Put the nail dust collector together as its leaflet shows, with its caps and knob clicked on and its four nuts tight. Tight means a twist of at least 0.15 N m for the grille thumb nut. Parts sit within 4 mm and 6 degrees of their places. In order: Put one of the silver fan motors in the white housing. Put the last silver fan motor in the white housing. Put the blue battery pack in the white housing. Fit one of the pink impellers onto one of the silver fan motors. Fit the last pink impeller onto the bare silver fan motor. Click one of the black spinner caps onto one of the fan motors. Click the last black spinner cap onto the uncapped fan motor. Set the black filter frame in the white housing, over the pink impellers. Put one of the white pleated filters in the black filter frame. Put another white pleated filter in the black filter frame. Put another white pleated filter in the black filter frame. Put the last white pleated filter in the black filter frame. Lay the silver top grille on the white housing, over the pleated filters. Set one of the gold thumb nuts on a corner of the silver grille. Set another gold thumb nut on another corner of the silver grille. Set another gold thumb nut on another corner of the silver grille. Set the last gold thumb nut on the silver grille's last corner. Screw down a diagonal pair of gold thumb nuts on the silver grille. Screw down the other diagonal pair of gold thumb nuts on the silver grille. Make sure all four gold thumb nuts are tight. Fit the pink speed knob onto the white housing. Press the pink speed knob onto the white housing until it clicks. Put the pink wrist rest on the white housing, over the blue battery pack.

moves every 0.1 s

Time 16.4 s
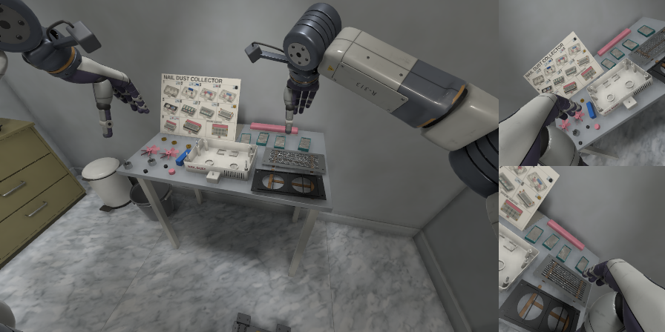C541 R531560368500600500523500597096t515488623i521606624m504606625r487607622l472604602e589538297 L433551350500600500477500403096t515512623i521394624m504394625r487393622l472396602e375553287 E513540

hold
B505500500
B516500500
B532500500
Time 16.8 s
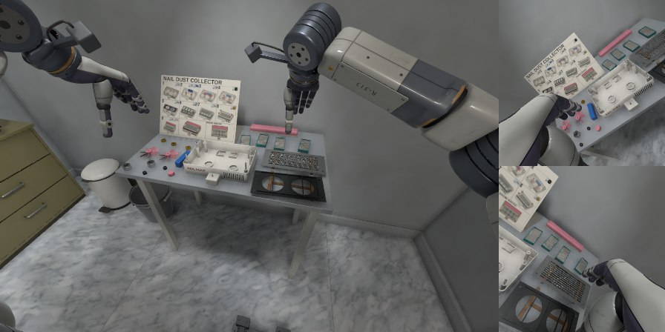C540 R531559369500600501523499597096t515488623i521606624m504606625r487607622l472604602e589538297 L433550350500600501477501403096t515512623i521394624m504394625r487393622l472396602e375553287 E513540

B546500500
B555500500
B558500499
B557500499
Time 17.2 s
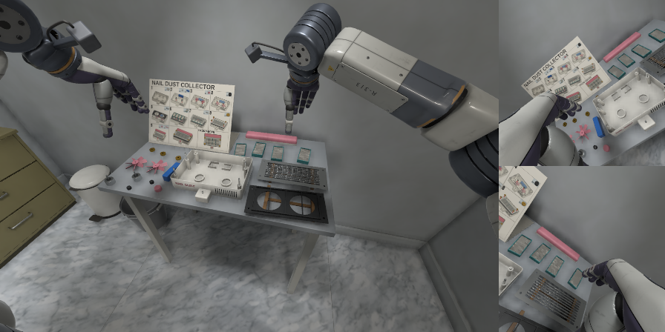C541 R531560368500600500523500597096t515488623i521606624m504606625r487607622l472604602e589538296 L433551350500600500477500403096t515512623i521394624m504394625r487393622l472396602e375553286 E513540

B549500500
B538500500
B522500500
hold
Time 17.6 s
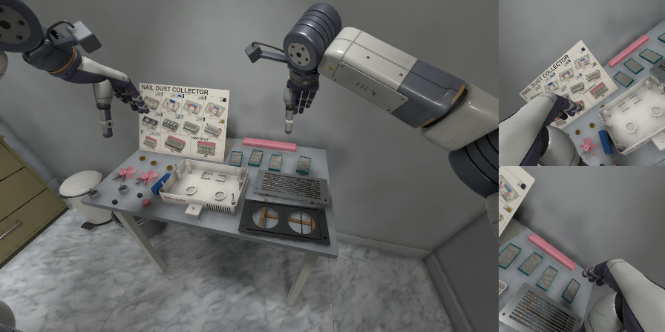C541 R531561368500600499523501597096t515488623i521606624m504606625r487607622l472604602e589538295 L433551350500600499477499403096t515512623i521394624m504394625r487393622l472396602e375553285 E513540

hold
hold
hold
hold
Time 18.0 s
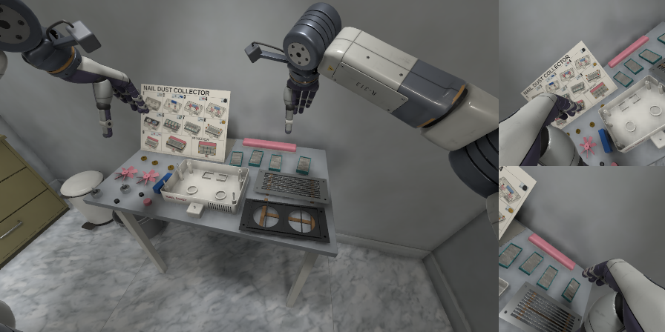C541 R531560368500600500523500597096t515488623i521606624m504606625r487607622l472604602e589538298 L433551350500600500477500403096t515512623i521394624m504394625r487393622l472396602e375553287 E513540

hold
hold
hold
hold
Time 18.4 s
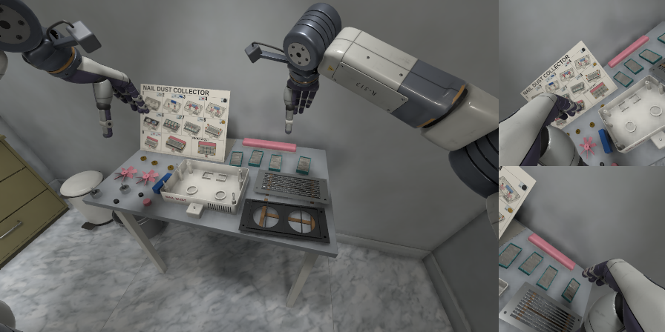C541 R531560368500600500523500597096t515488623i521606624m504606625r487607622l472604602e589538297 L433551350500600500477500403096t515512623i521394624m504394625r487393622l472396602e375553287 E513540

Li501500500r500505501
Lm501500500r500528499l501515506
Li502500500m502500500r501560478l505546502
Lr502558452l507563477
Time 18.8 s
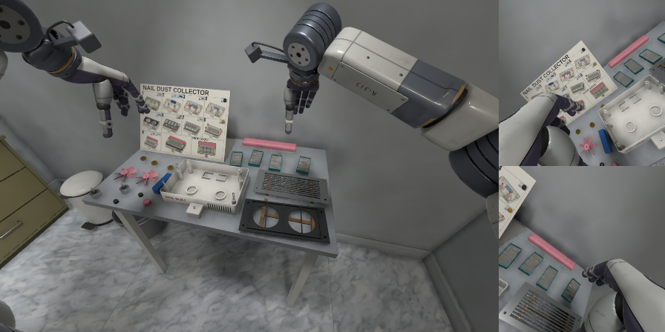C541 R531560368500600500523500597096t515488623i521606624m504606625r487607622l472604602e589538297 L433551350500600500477500403096t515512623i523395624m505394625r486442611l474430608e375553287 E513540

Lr504533448l506546454
Ll503518458
Ll500499481
Ll501500496
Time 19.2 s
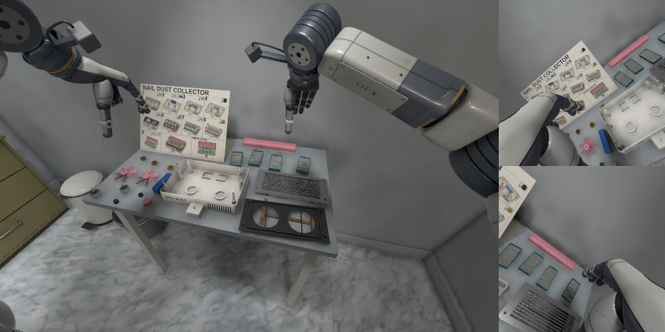C541 R531560368500600500523500597096t515488623i521606624m504606625r487607622l472604602e589538297 L433551350500600500477500403096t515512623i523394624m506394625r490460567l478461562e375553287 E513540

L497500501t500491501i501512501m500509500r500500499l501500497
L488500505500499500500t500488501i501515501m500512500
L476500511500498500500t500487501i500513500m500512500l500499498
L462500517500497500500t500488500i500511500m500512500
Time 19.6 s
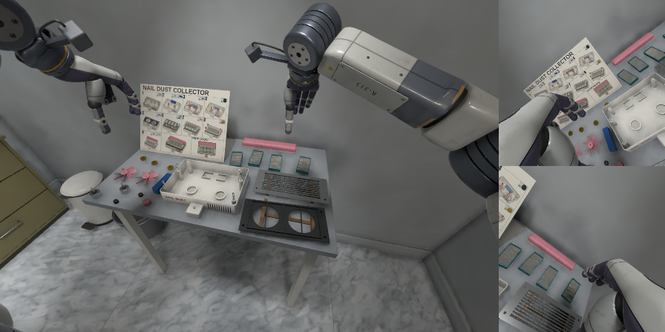C541 R531560368500600500523500597096t515488623i521606624m504606625r487607622l472604602e589538297 L429551352500600500478500402079t515501624i524409625m506405625r490460566l479461560e374553285 E513540

L452501521500496500500t500487500i500512500m500512500
L446501523500495500500t500488500i500512500m500512500
L445504524501495500500t500490500i500505500m500510500
L447509523501496500500t500497500i500503500m500505500
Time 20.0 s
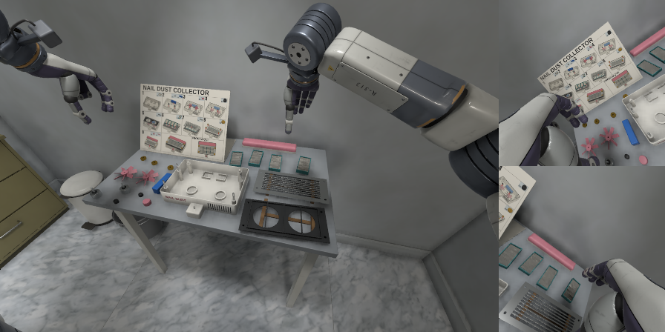C541 R531560368500600500523500597096t515488623i521606624m504606625r487607622l472604602e589538297 L406552362501600500485500401049t515485624i524422625m506421625r490460566l479461560e372554281 E513540

L451516521501496501500t500497500m500504500
L460523517500496501500t500497500i500503500
L470528514t500499500i500501500
L479531510500498500500t500499500
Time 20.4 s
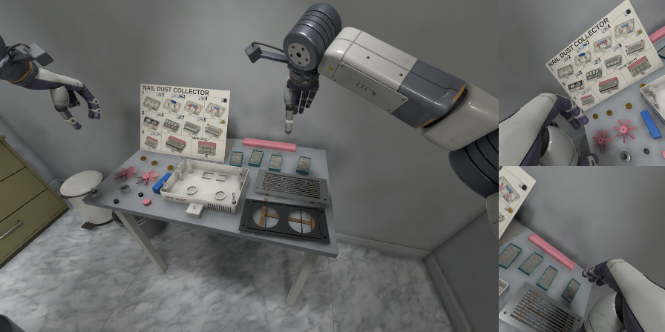C541 R531560368500600500523500597096t515488623i521606624m504606625r487607622l472604602e589538297 L393560368500600500488500401044t515483624i524424625m506424625r490460566l479461560e370554277 E513540

L485532507
L489534504501499500500
L493536503
L497537501
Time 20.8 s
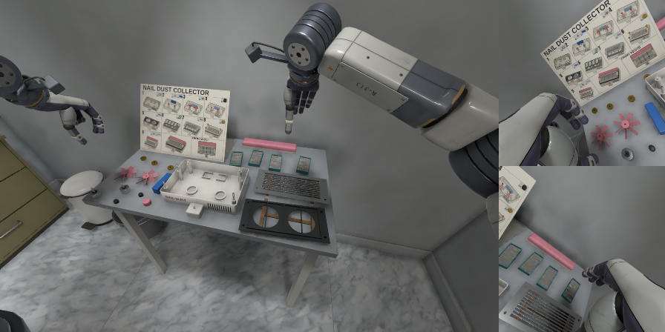C541 R531560368500600500523500597096t515488623i521606624m504606625r487607622l472604602e589538297 L388575370500600500490500401044t515483624i524424625m506424625r490460566l479461560e368554271 E513540

L499537501
L500536500
L500537500
L500537500
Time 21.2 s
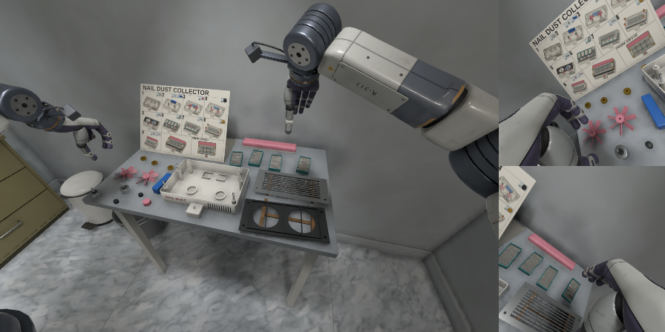C541 R531560368500600500523500597096t515488623i521606624m504606625r487607622l472604602e589538297 L387587370500600500490500401044t515483624i524424625m506424625r490460566l479461560e367553267 E513540

L500537500
L500536500
L499537500
L500537500
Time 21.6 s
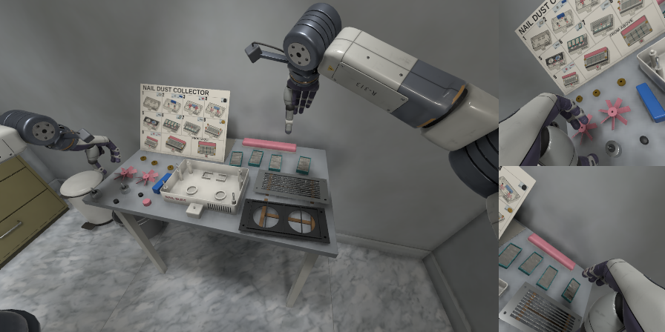C541 R531560368500600500523500597096t515488623i521606624m504606625r487607622l472604602e589538297 L387604370500600500490500401044t515483624i524424625m506424625r490460566l479461560e367553266 E513540

L500537500
L500536500
L500534500
L500529500
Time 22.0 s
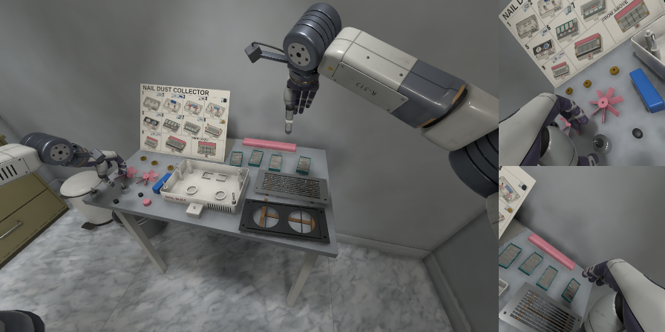C541 R531560368500600500523500597096t515488623i521606624m504606625r487607622l472604602e589538297 L387616370500600500490500401044t515483624i524424625m506424625r490460566l479461560e367554267 E513540

L500520500
L500511500
hold
hold
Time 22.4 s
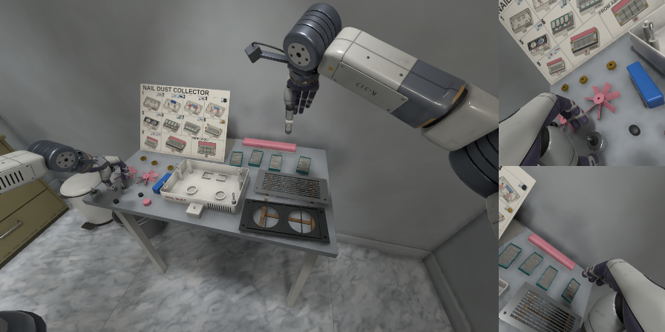C541 R531560368500600500523500597096t515488623i521606624m504606625r487607622l472604602e589538297 L387622370500600500490500401044t515483624i524424625m506424625r490460566l479461560e367555268 E513540

hold
L501508500500499500500
L501516500
L501521500
L500519501
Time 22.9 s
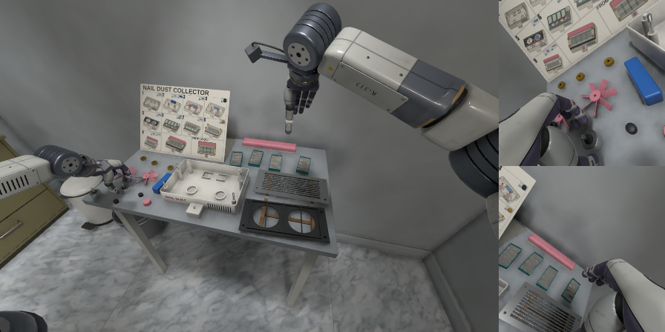C541 R531560368500600500523500597096t515488623i521606624m504606625r487607622l472604602e589538297 L388627370500600500491500400044t515483624i524424625m506424625r490460566l479461560e367556269 E513540

L500511501
hold
L500500500
Lt500494500i500506500m500506500
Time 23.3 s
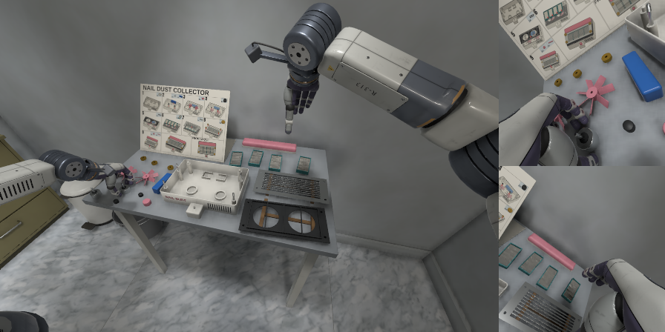C541 R531560368500600500523500597096t515488623i521606624m504606625r487607622l472604602e589538297 L388630370500600500491500400044t515483624i524424625m506424625r490460566l479461560e368557269 E513540

Lt500488500i500512500m500512500
Lt500488500i500512500m500512500
Lt500498500i500501500m500501500
Lt500494498i499502499m500502498r500500499l500500499
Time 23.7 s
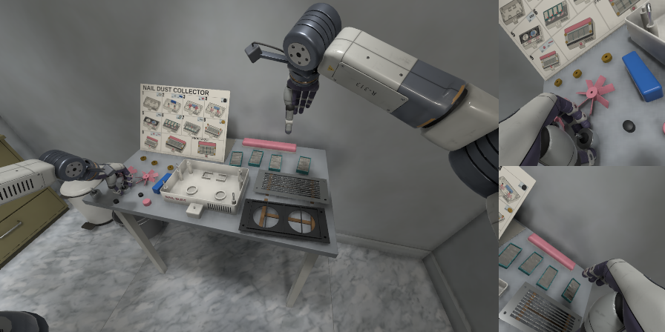C541 R531560368500600500523500597096t515488623i521606624m504606625r487607622l472604602e589538297 L388630370500600500491500400028t515475625i524432626m506432626r490460566l479461560e368557269 E513540

Lt501486496i499506498m500505497r500500497l500500497
Lt502480494i499511497m500510496l501500497
Lr500500497
Lt502481495i498512497m500511497r500500497l501499498
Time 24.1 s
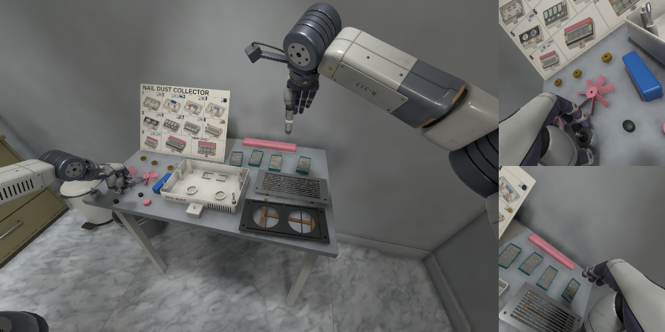C541 R531560368500600500523500597096t515488623i521606624m504606625r487607622l472604602e589538297 L388630370500600500491500400024t515473624i524433625m506433625r490460563l479461557e368557269 E513540

Lt502481494m500510497l501500498
Li498511497r500500497l500500498
Lt502480494r500500497l500500498
L500495500
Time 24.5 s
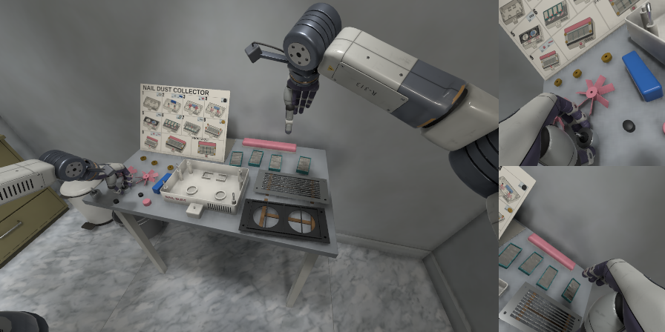C541 R531560368500600500523500597096t515488623i521606624m504606625r487607622l472604602e589538297 L388630370500600500491500400024t515473624i524434625m506434625r490460559l479460554e368557269 E513540

L501486500r500499498l500499498
L504473500
L511461501
L523459503r500499499l500499499
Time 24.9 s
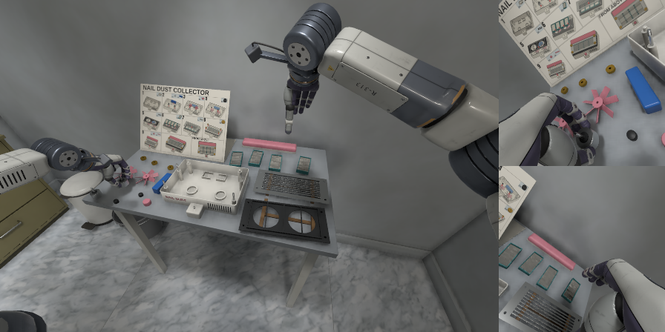C541 R531560368500600500523500597096t515488623i521606624m504606625r487607622l472604602e589538297 L391618371500600501491501400024t515473624i524434625m506434625r490459558l478459552e367555268 E513540

L536465505
L547477507
L553487509r499499499l500499499
L556495508e510513528
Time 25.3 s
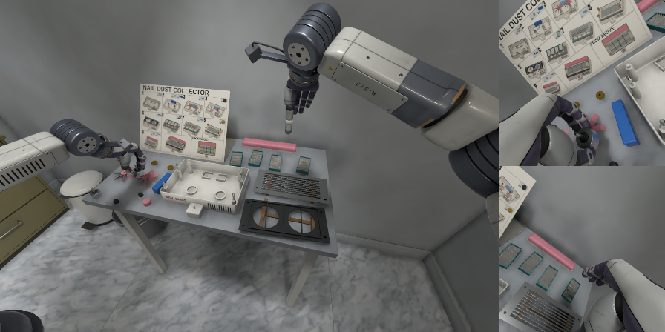C541 R531560368500600500523500597096t515488623i521606624m504606625r487607622l472604602e589538297 L409610373500600500491500400024t515473624i524434625m506434625r490458557l478458551e369558273 E513540

L558499506e512512529
L557500503r500499499e513511528
L557500500e515512529
L557500498
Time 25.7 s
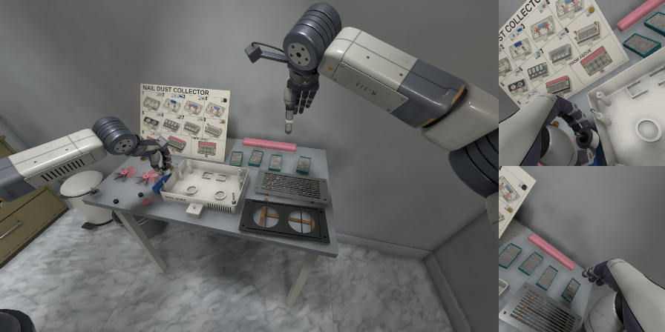C541 R531560368500600500523500597096t515488623i521606624m504606625r487607622l472604602e589538297 L432610374500600501491501400024t515473624i524434625m506434625r490457556l478458551e374563285 E513540

L557500495
L556500491
L556500488
L555501486
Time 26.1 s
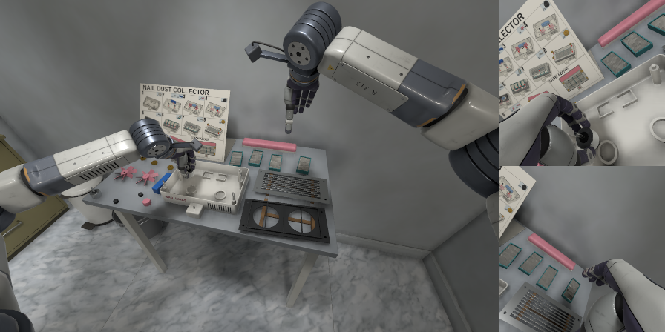C541 R531560368500600500523500597096t515488623i521606624m504606625r487607622l472604602e589538297 L454610371500600501491501400024t515473624i524434625m506434625r490457556l478458551e382568296 E513540

L555504484
L551508485
L542514487e522510520
L532521490
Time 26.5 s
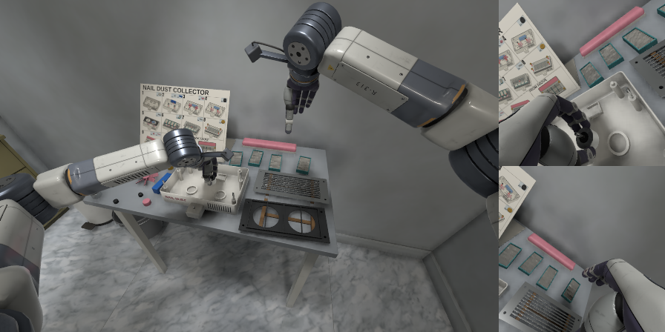C541 R531560368500600500523500597096t515488623i521606624m504606625r487607622l472604602e589538297 L472614365500600501491501400024t515473624i524434625m506434625r490457556l478458551e392573306 E513540

L522526493500501499500
L513528496
L505524498
L502516499
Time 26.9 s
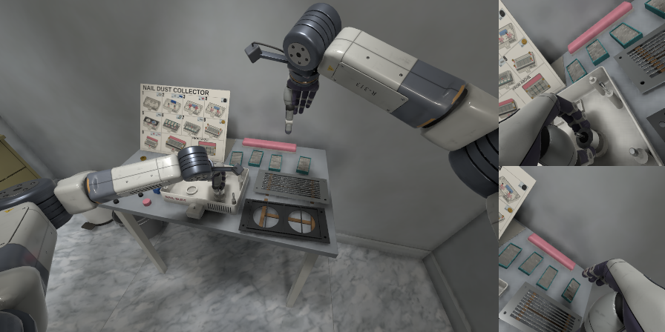C541 R531560368500600500523500597096t515488623i521606624m504606625r487607622l472604602e589538297 L477623364501600500490500401024t515473624i524434625m506434625r490457556l478458551e396578308 E513540

L500507500
hold
L500500500
L500500500
hold
L500500499
L500501499499499501500
